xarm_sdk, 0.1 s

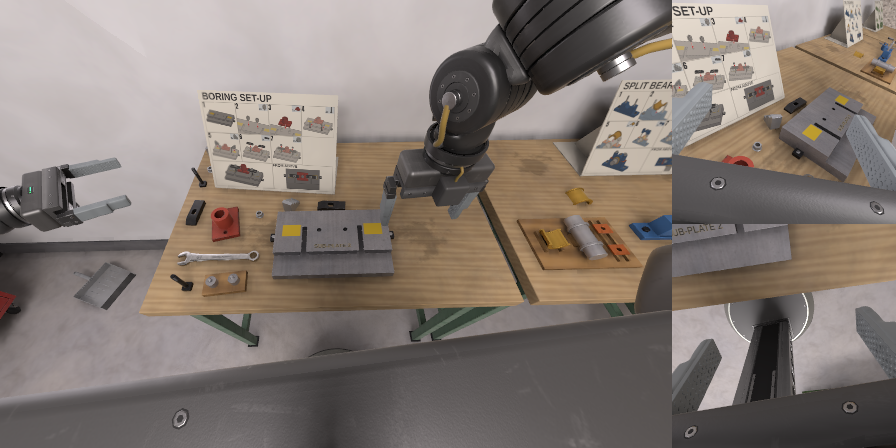R 344 -176 314, 0 0 -100, 0 -100 0, 110. L 498 376 297, 46 -88 -15, -89 -46 0, 110. Base. Camera 121 -8 643, 55 -7 -83, -12 -99 0
right.set_servo_cartesian([344.3, -175.9, 313.5, -179.9, -0.1, 0.0])
right.set_gripper_position(850)
left.set_servo_cartesian([498.5, 375.7, 297.1, -178.3, -81.4, -64.2])
left.set_gripper_position(850)
base.move(0.0, 0.0, 0.0)

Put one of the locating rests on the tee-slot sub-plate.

right.set_servo_cartesian([344.4, -176.2, 313.4, -179.9, -0.1, 0.0])
left.set_servo_cartesian([498.6, 344.9, 281.5, -197.4, -77.7, -47.4])
